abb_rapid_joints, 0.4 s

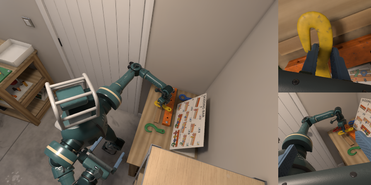R joints 73 30 -7 121 -64 81 18, 287 -80 1345, -1 98 -20, 98 -3 -18, 110. L joints 18 88 -18 103 -92 90 171, 370 493 946, 0 1 -100, 37 93 1, 23. Torso joints 387. Base. Camera 440 -205 2063, -22 52 -83, 87 48 7
T_ROB_R: MoveAbsJ [73.4,30.4,-7.2,121.5,-64.0,80.7,18.3], vmax, fine, tool0;
T_ROB_R: g_MoveTo 110.0;
T_ROB_L: MoveAbsJ [18.2,88.4,-18.5,102.6,-92.2,90.1,171.4], vmax, fine, tool0;
T_ROB_L: g_MoveTo 23.0;
Set_torso [387.3];
Set_base [0.0,0.0,0.0];

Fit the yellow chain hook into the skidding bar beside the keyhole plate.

T_ROB_R: MoveAbsJ [73.3,30.5,-7.2,121.5,-63.9,80.6,18.2], vmax, fine, tool0;
T_ROB_L: MoveAbsJ [-7.8,107.3,-8.5,101.7,-76.1,70.9,172.5], vmax, fine, tool0;
T_ROB_L: g_MoveTo 0.0;
Set_base [-0.2,-0.1,0.0];
